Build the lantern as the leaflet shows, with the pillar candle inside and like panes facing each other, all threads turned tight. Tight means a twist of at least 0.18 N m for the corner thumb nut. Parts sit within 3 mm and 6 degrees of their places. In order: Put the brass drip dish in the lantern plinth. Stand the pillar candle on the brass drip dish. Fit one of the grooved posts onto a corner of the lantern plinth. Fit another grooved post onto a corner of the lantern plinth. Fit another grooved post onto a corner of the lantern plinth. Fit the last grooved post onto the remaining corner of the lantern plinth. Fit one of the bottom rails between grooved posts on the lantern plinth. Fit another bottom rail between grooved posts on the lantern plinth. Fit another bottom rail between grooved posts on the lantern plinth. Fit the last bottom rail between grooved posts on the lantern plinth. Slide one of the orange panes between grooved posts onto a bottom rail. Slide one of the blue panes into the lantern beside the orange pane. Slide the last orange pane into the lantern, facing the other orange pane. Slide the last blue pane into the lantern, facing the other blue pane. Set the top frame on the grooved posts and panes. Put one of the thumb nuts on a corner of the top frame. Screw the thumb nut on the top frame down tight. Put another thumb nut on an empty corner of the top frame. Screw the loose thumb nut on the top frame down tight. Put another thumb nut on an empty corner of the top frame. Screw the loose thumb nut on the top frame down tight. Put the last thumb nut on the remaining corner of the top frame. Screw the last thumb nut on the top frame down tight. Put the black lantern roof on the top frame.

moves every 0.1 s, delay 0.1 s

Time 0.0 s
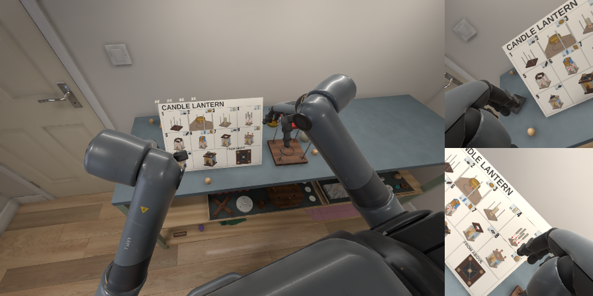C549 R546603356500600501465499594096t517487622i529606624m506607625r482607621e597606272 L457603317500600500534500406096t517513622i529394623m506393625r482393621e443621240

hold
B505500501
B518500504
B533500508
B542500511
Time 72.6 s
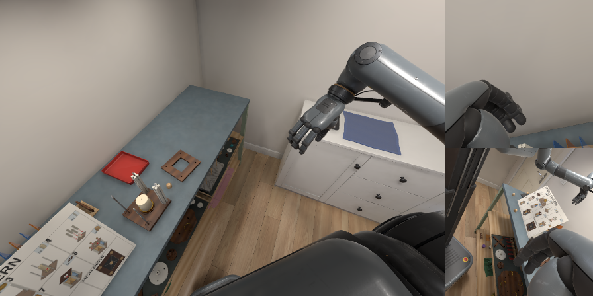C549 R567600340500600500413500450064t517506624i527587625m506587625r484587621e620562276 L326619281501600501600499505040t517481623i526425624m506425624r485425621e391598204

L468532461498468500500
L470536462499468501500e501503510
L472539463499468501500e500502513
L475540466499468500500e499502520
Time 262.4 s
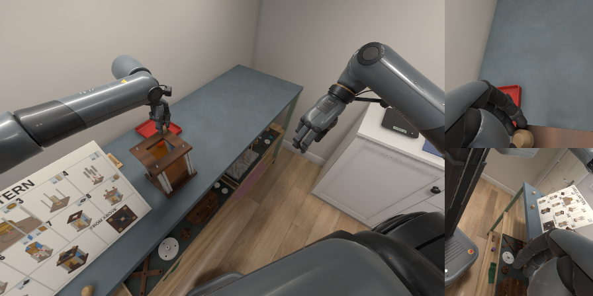C549 R567600340500600500413499450054t517511623i527582625m506582625r487540567e619567276 L446610369505595469517469406031t517477623i526430625m506430624r487460566e405552281

L499501500501447500500
L498500500501446500500e512498508
L498500499500446500500
L498499498500446500500
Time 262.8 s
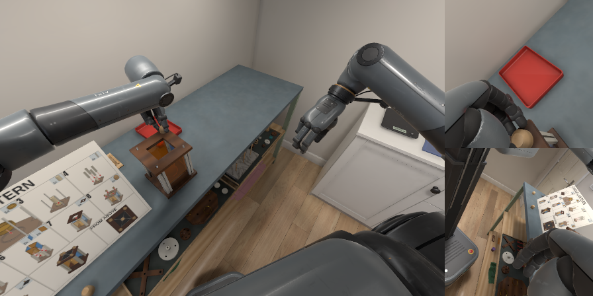C549 R567599340500600500413500450054t517511623i527582625m506582625r487540567e619567276 L445610370526595483580469448031t517477623i526430625m506430624r487460566e410552284

L499500498500446500500
L499501497499447500500e523503511
L500501497499447500500
L501500497500450501500
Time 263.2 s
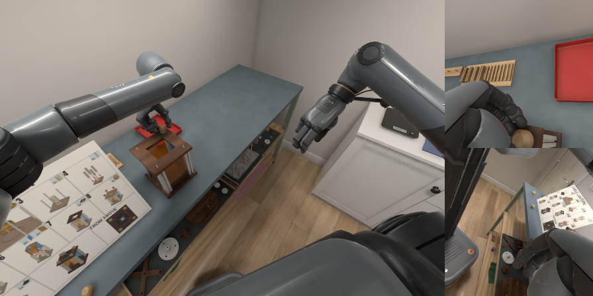C549 R567600340500600500413500450054t517511623i527582625m506582625r487540567e619567276 L445611369530595508592469523031t517477623i526430625m506430624r487460566e419554288

L501501498499469501500
L500500499499490500500
L500500499500499500500
hold
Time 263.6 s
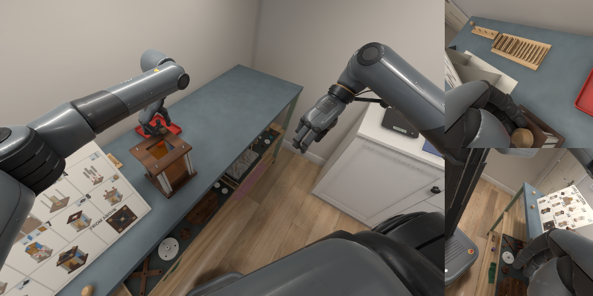C549 R567600340500600500413499450054t517511623i527582625m506582625r487540567e619567276 L445611369526595515583470547031t517477623i526430625m506430624r487460566e423555289

hold
L499500500t500498500i500503500m500502500
L499500500500502500500t500493500i499506500m500505500
L499500500500504500500t500490500
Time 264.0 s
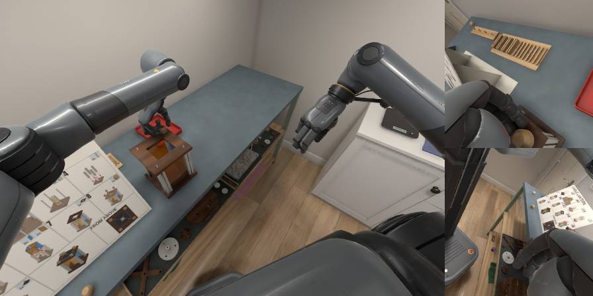C549 R567600340499600500413499450054t517511623i527582625m506582625r487540567e619567276 L445611369527595515583470546027t517475623i525432625m506432624r487460566e422555289

L499500500500509500500t500497500i499506500m500505500
L500501501500527500500t500502500i500501500m500505500e488495496
L500501502500545499500t500499500i500502500m500501500
L501501503500552499500t500493499i500503499r500500499
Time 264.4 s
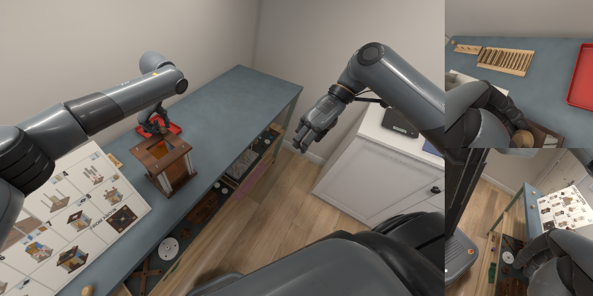C549 R567600340499600500413499450054t517511623i527582625m506582625r487540567e619567276 L445611369531595503595469510022t517474624i525434625m506436625r487460566e417554287

L502501503500553500500t500489498i500506498m500502498r500500497
L502500502500554500500i499507498m500504498e480495491
L502500502500554500500m500506497r500500497
L502500501500553499500m500506498r500500497
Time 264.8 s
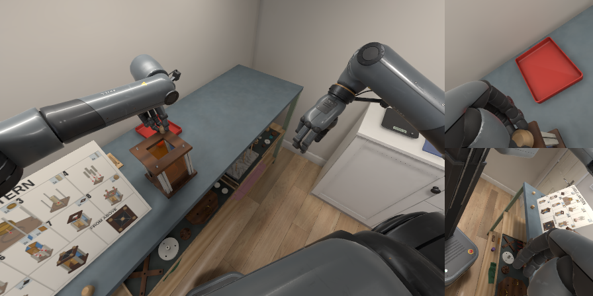C549 R567600340499600500413499450054t517511623i527582625m506582625r487540567e619567276 L445611369523595479572469438019t517471624i525436625m506435624r487460563e409552283

L502500500500553499500t501491498e486499491
L503500500500554500500r500500497
L503500499500554500500
L502500498500553499500r500500497
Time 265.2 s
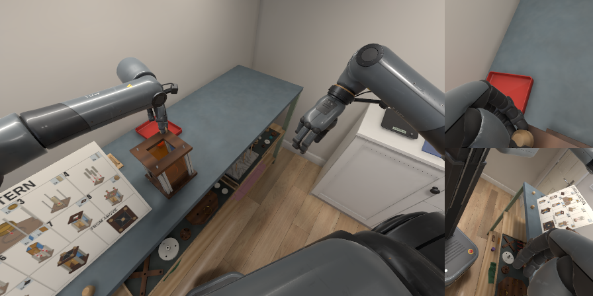C549 R567600340500600500413500450054t517511623i527582625m506582625r487540567e619567276 L446612369500595469504469405019t517471624i525436625m506435625r487460560e405553280

L502500498500553499500
L501500498500554500500
L501500497499554500500r500499499
L500500497499554500500e516500510
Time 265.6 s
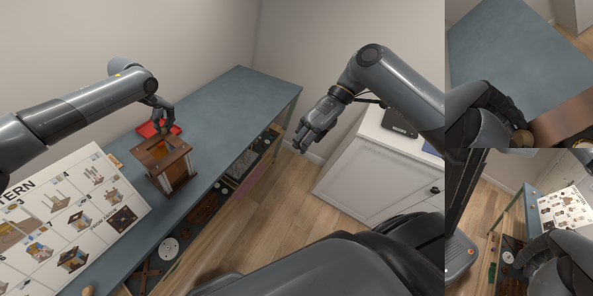C549 R567600340500600500413500450054t517511623i527582625m506582625r487540567e619567276 L446612369480595476440469426019t517471624i525436625m506435625r487460558e406555281

L500501497500554500500
L499500497500554500500r500499499
L499500497499554500500
L498501497499554500500
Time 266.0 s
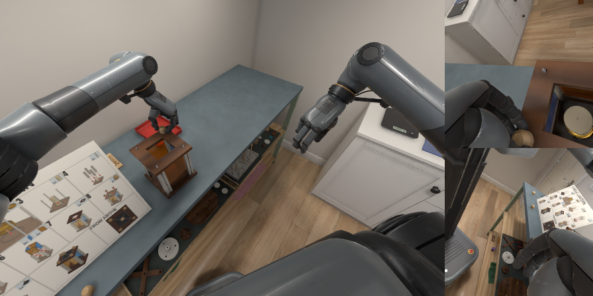C549 R567600340500600500413500450054t517511623i527582625m506582625r487540567e619567276 L446611369469595498405469493019t517471624i525436625m506435625r487458557e414555286

L498501497500554500500t500493498i500504499m500505498r500499499
L497501498500554500500t500491498i500505499
L497501498499554500500e531493508
L497501499500553500500
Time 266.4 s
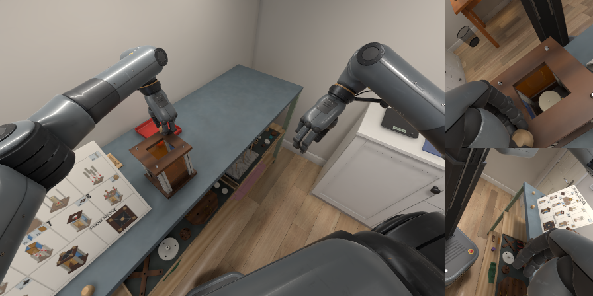C549 R567599340500600500413500450054t517511623i527582625m506582625r487540567e619567276 L445611369480595523438469572019t517471624i525436625m506435624r486457556e430553292

L497500500500553501500t501490497
L497500500500554501500
L498500501500550500500
L498500500500531500500e495497500
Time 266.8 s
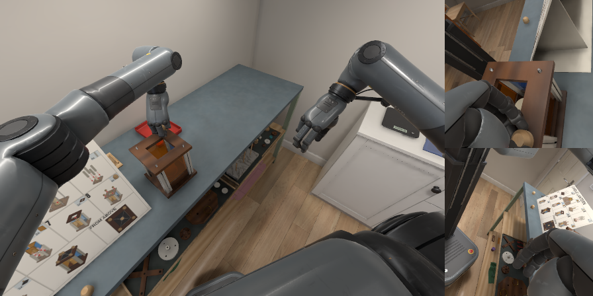C549 R567599340500600500413500450054t517511623i527582625m506582625r487540567e619567276 L445610369500595531500469595019t517471623i525436625m506435625r486457556e433552292

hold
L500500500t501492498
L500500500500500500500t501493498i500504498m500504498
Lt501494499i500503499
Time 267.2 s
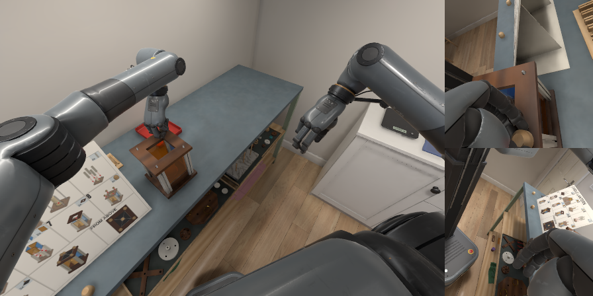C549 R567600340499600500413499450054t517511623i527582625m506582625r487540567e619567276 L445611369505595530517469594019t517471623i525436625m506435625r486457556e432552292

Lr500500501
Lt501495499m500503499
L500500500500499500500t500498500i500501500m500501500r500500501
L500500500500498500500t500501500i500500499m500499500r500500499
L500500500500496500500i500499500r500500499
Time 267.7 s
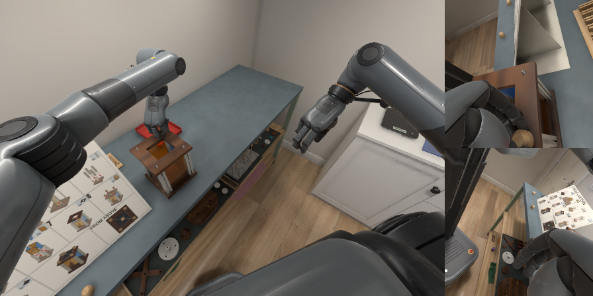C549 R567600340499600500413499450054t517511623i527582625m506582625r487540567e619567276 L445611369505595530516469594020t517472624i525435625m506435625r486457557e432552292

L500500500500491500500t500502500i500498500m500498500
L501500499500474500500t500503500i500497500m500497500
L502499499500455500500t500504500i500496500m500496500
L502499500500447500500
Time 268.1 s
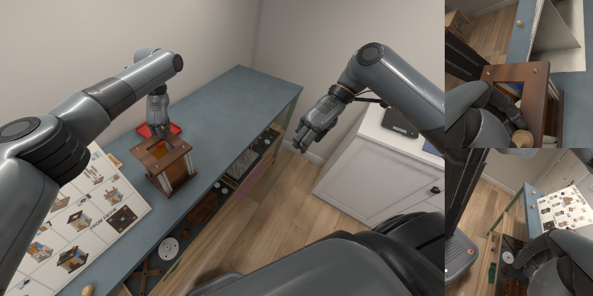C549 R567600340500600500413499450054t517511623i527582625m506582625r487540567e619567276 L445611369493595530478469593027t517475624i525432625m506432624r486457556e434553292

L502500500500446500500t500501500i500497500r500501503e485500496
L501500501500446501500r500502506
L501500501500446500500r500502508
L501499501501446500500t500501500r500502506e465504489
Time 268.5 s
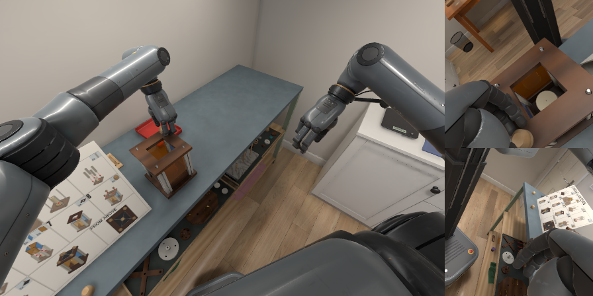C549 R567600340499600500413499450054t517511623i527582625m506582625r487540567e619567276 L445611369473595515417469546030t517476624i526429625m506430624r487459561e426554290

L500499502501445500500r500500505
L500500502501445500500r500500503e468501487
L500500502501446500500
L499500502501446500500
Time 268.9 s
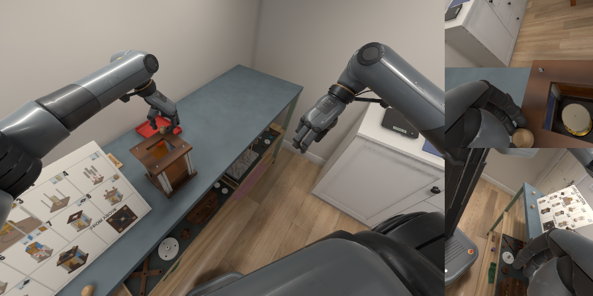C549 R567600340499600500413499450054t517511623i527582625m506582625r487540567e619567276 L446611369470595490410468469031t517477624i526429625m506430624r487460566e413554285

L499500502501446499500e478497488
L499500501501446499500
L499499501501446500500
L498500501500445500500e493492496
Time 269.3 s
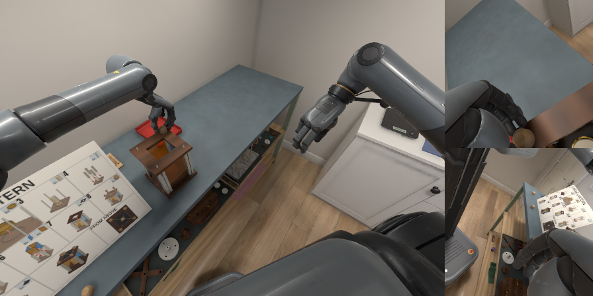C549 R567600340500600500413499450054t517511623i527582625m506582625r487540567e619567276 L446611369487595471462469413031t517477624i526429625m506430624r487460566e405553281

L498500501500445500500
L498500501500446500500
L498500500501446500500
L498500500501445500500
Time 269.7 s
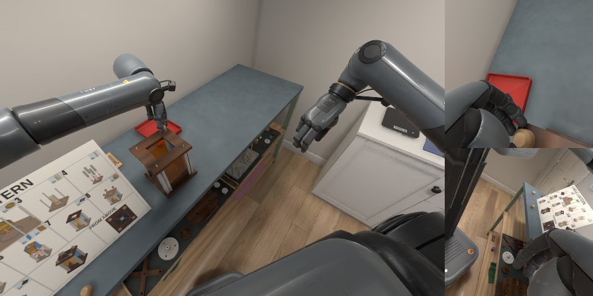C549 R567599340500600500413500450054t517511623i527582625m506582625r487540567e619567276 L445610369513595472539469413031t517477624i526429625m506430624r487460566e405550281

L498500499500445500500e514499509
L498500499500445500500
L499500498500446501500
L499501497499446500500e522504512
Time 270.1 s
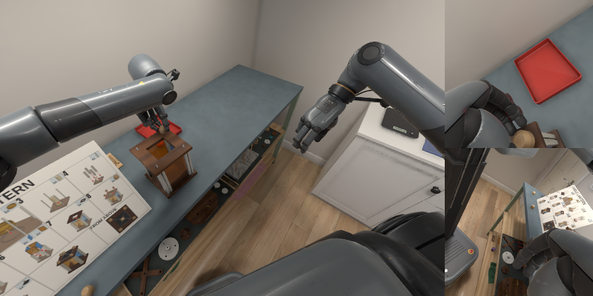C549 R567599340500600500413500450054t517511623i527582625m506582625r487540567e619567276 L445611369529595491590469470031t517477624i526429625m506430624r487460566e412552285

L500500497499445500500
L500500497500445500500
L500500497500450500500e522504509
L500500498499469501500
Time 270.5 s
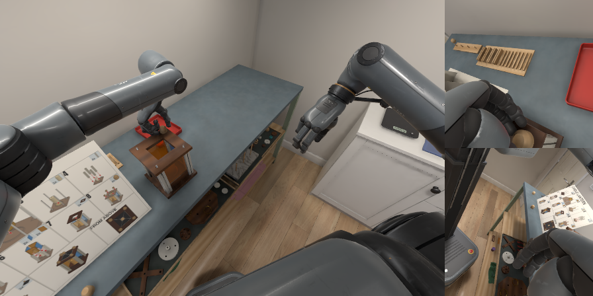C549 R567600340500600500413500450054t517511623i527582625m506582625r487540567e619567276 L445611369528595515583469545031t517477624i526429625m506430624r487460566e421554289

hold
L500500500500499500500
L500500500
Lt500497500i500503500m500503500
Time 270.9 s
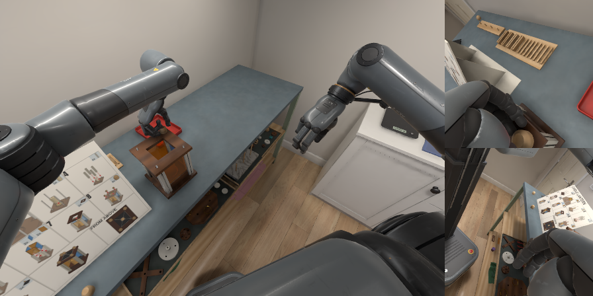C549 R567600340500600500413500450054t517511623i527582625m506582625r487540567e619567276 L445611369525595517579469553031t517477624i526429625m506430624r487460566e423554290

Lt500495500i499508500m500505500
L501501500500502500500t500495500i499510500
L501501500500505500500t500495500i500505500m500505500
L500500500500510499500t500496500i500501500m500499500
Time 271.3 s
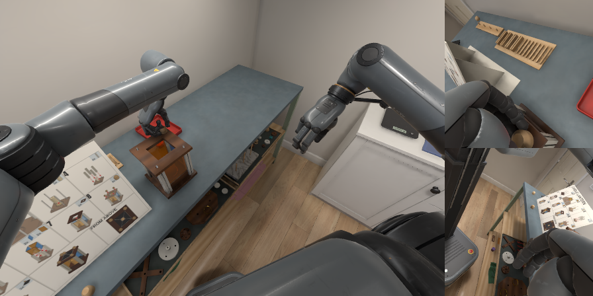C549 R567600340500600500413499450054t517511623i527582625m506582625r487540567e619567276 L445611369526595516581469550021t517472624i525436625m506434625r487460566e423554289

L500500502500527499500t500500499i500503500m500501500
L500501503500545500500t500497499i500505499m500502499e481495493
L501501502500552500500t500494498i499507498m500506498r500500497
L502500502500554500500t500490498i499507498
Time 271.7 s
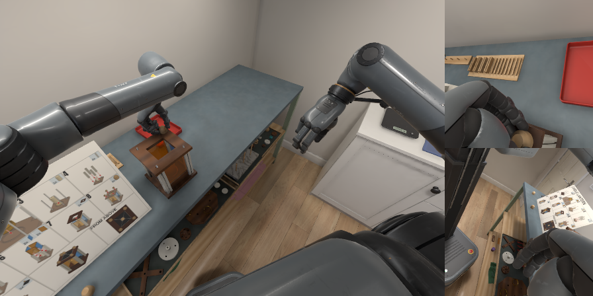C549 R567600340499600500413499450054t517511623i527582625m506582625r487540567e619567276 L445611370531595502595469507020t517472623i525436625m506435625r487460566e418553288

L502500502500554500500r500500497e480495490
L502500501500554500500r500500497
L502500500500555499500r500500497
L502500500500555499500i499507498
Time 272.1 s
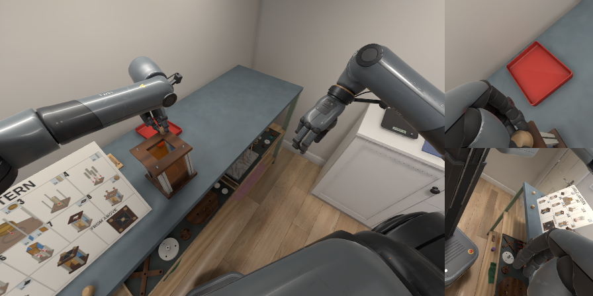C549 R567600340499600500413499450054t517511623i527582625m506582625r487540567e619567276 L446612369520595476562469428019t517471623i525437625m506435624r487460562e408552282

L502500499500554499500m500505498r500500497e488500492
L502500499500554499500
L502500498500554499500
L501500498500554499500r500499498
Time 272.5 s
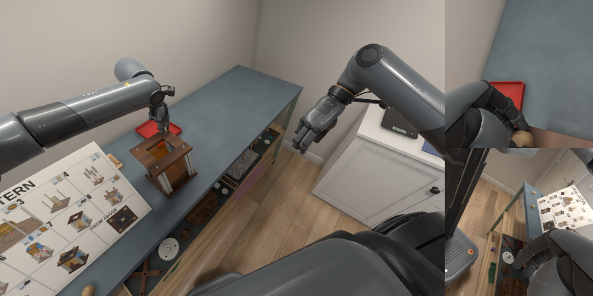C549 R567600340499600500413499450054t517511623i527582625m506582625r487540567e619567276 L446612369496595469488469406019t517471623i525437625m506435624r487460559e405553280

L500500498500554500500
L500500498500554500500
L499500498499554499500r500499499
L499501498499554499500e520501512
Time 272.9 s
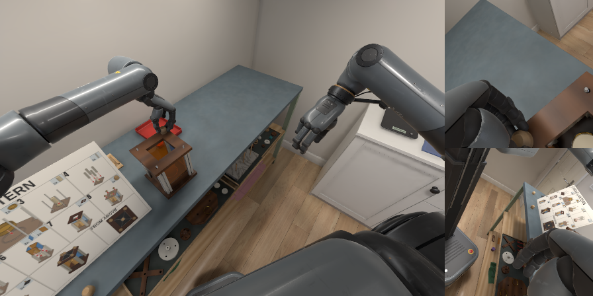C549 R566600340499600500413500450054t517511623i527582625m506582625r487540567e619567276 L446612369474595482422469445019t517471623i525437625m506435624r487459557e409555283

L499501497499555499500
L498500497499555500500
L498501498499554500500
L497501498499554500500
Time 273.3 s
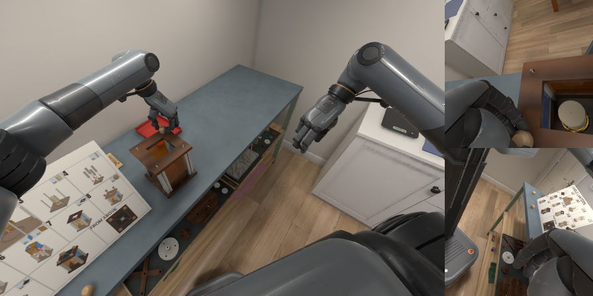C549 R567600340500600500413500450054t517511623i527582625m506582625r487540567e619567276 L446611369470595507407469521019t517471623i525437625m506435624r487458557e420554289

L497501498499554500500
L497501499499554500500e531495508
L497501500499555500500
L497501500499555500500
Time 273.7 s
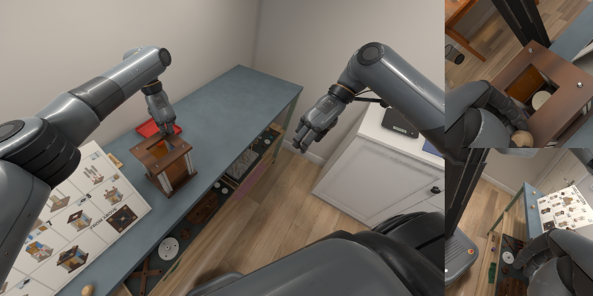C549 R567599340500600500413500450054t517511623i527582625m506582625r487540567e619567276 L445611369485595527453469583019t517471623i525437625m506435624r487458557e432553292

L498501500500554500500e504497502
L498501501500550500500
L499501500499531501500
L501501500499511501500
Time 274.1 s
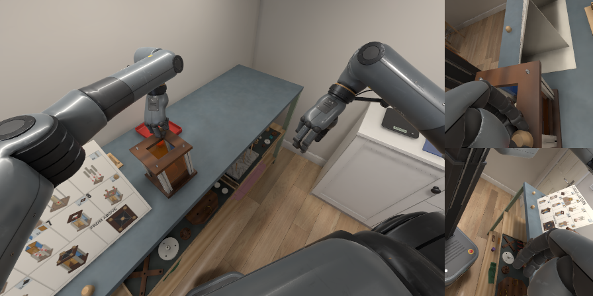C549 R567599340500600500413500450054t517511623i527582625m506582625r487540567e619567276 L445611369505595531513469594019t517471623i525437625m506435624r487458557e432552292

hold
hold
L501501500500499500500t500493498i500505498m500503499r500499500
L501501500500498500500t500498500i500502500m500501500r500499500
L501500500500496500500t500501500i500499500m500499500r500501500
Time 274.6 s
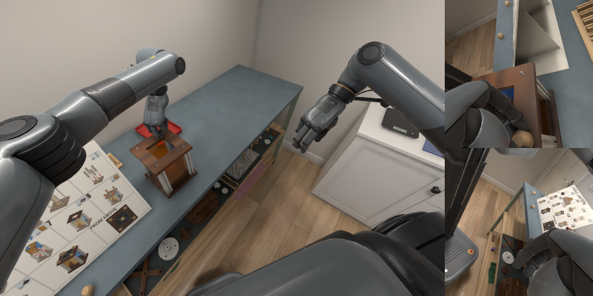C549 R567599340500600500413500450054t517511623i527582625m506582625r487540567e619567276 L445611369505595530517469594019t517471623i525437625m506435624r486457557e433552292

L502500500500490500500t500501500i500499500m500498500r500501500
L502500500500473500500t500502500i500498500m500498500
L502500500500455500500t500503500i500498500m500498500
L502499500500447500500t500505500i501494500m500495500r500500502
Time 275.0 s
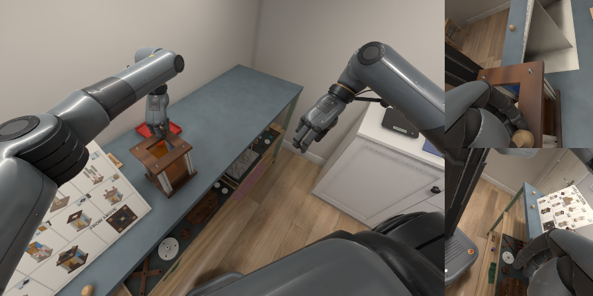C549 R567599340500600500413500450054t517511623i527582625m506582625r487540567e619567276 L445611369499595531497469595022t517473624i525435625m506433624r487458557e434552292

L503499500500446500500t500503500i501493499r500501505e485500496
L502500501500446500500m500498500r500501505
L500500501500446500500i500499500r500501506e470502491
L500499501500446500500i500501500r500501505
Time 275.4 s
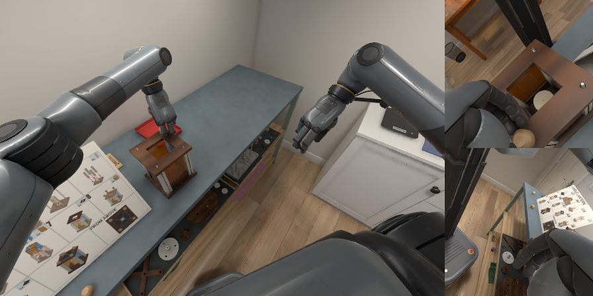C549 R567600340499600500413499450054t517511623i527582625m506582625r487540567e619567276 L446611369475595518422469555032t517477624i526428624m506429624r487459561e426554290

L500500502500446500500
L500500502501445500500r500500502e466499486
L499500502501445500500r500500501
L499499502501446500500
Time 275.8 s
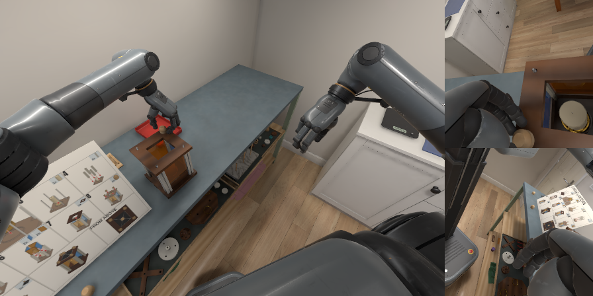C549 R567599340499600500413499450054t517511623i527582625m506582625r487540567e619567276 L446611369469595493407469479031t517477624i526429625m506430624r487460566e413553285

L499500502501446500500
L498500501500446500500
L498500501500446500500e488494492
L498500501501445500500
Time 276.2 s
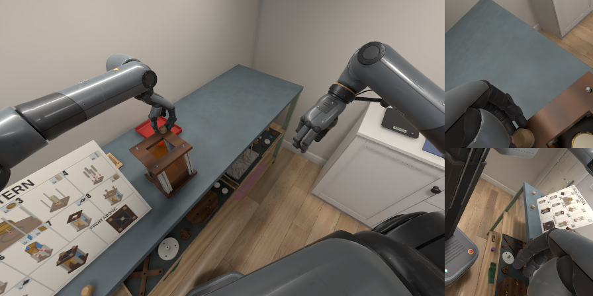C549 R567599340499600500413499450054t517511623i527582625m506582625r487540567e619567276 L446611369484595472453468418031t517477624i526429625m506430624r487460566e405552281

L499500501501445500500e497494498
L498501500500445500500
L498499501501446500500
L498500500501446500500e509496507
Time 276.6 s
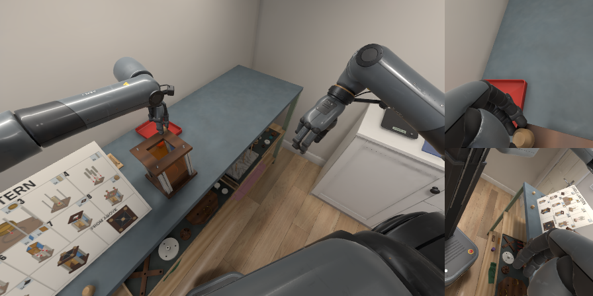C549 R567600340500600500413500450054t517511623i527582625m506582625r487540567e619567276 L445612369506595469520469407031t517477624i526429625m506430624r487460566e405551281

L498500499500445500500
L498499499500445500500
L499499498500446500500
L499501497499446500500e522503511
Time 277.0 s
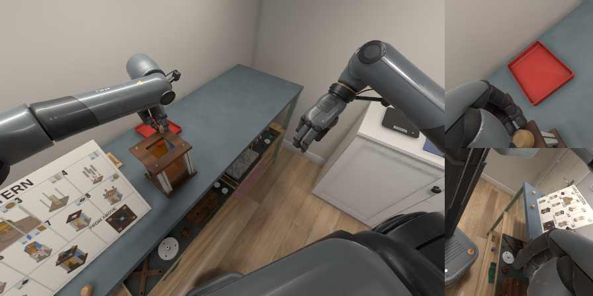C549 R567599340500600500413500450054t517511623i527582625m506582625r487540567e619567276 L445610370528595488587469461031t517477624i526429625m506430624r487460566e412550285

L499501497499446500500
L500501497500446500500
L501502497500449500500e523505510
L501500498499469500500
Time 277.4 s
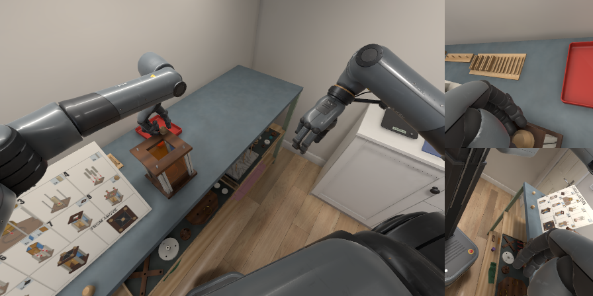C549 R567600340500600500413500450054t517511623i527582625m506582625r487540567e619567276 L445612369529595512587468537031t517477624i526429625m506430624r487460566e422554289

L500499499499490500500
hold
hold
L500500500t500497500i500502500m500502500
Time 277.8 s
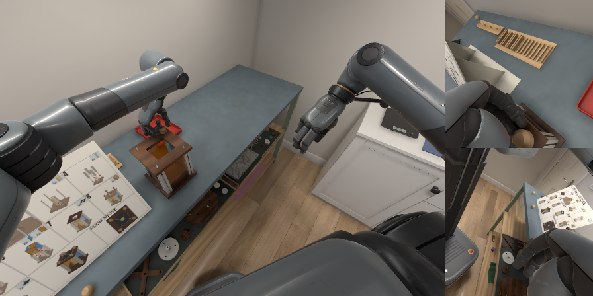C549 R567600340500600500413500450054t517511623i527582625m506582625r487540567e619567276 L445611369526595517579469553031t517477624i526429625m506430624r487460566e423553290

L500500501500502501500t500495500i499508500m500508500
L500500501500505501500i499510500m500507500
L500500500500510500500t500496500i500505500
L500501501501527499500t500496500i500501500m500499500
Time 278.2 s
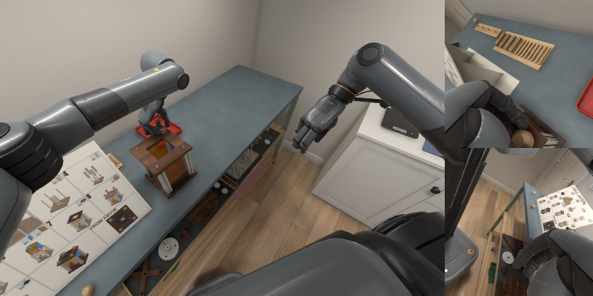C549 R567600340500600500413499450054t517511623i527582625m506582625r487540567e619567276 L445611369526595516581470550022t517473624i525435625m506435625r487460566e423553290

L500501502501545499500t500498499i500502499m500501499
L500501502500552500500t500495499i500505499m500504499r500500499e477494490
L501501502500554500500t501491497i499507498m500506498r500500497
L502501502500554500500
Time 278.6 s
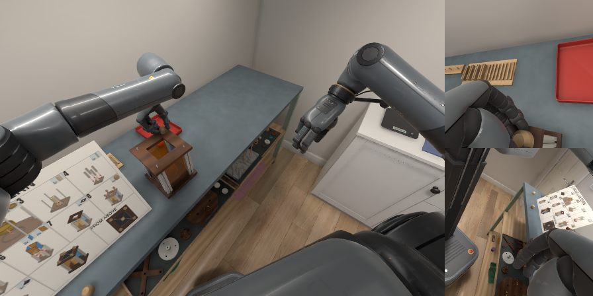C549 R567600340499600500413499450054t517511623i527582625m506582625r487540567e619567276 L445611370531595496594469487020t517472624i525436625m506436624r487460566e413551286

L502501501500554500500t500490497i499507498m500505498r500500497e481495490
L503501501500555500500t500490498r500500497
L503500500500555500500
L502500499500554499500r500500497
